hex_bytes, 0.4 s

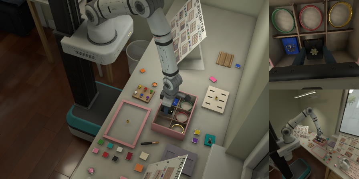R 165 1218 794, -1 100 0, -39 0 -92, 47. Base. Camera 1279, 0 80 60, 100 0 0

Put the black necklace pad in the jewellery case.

8107ED988800800800A94800800800
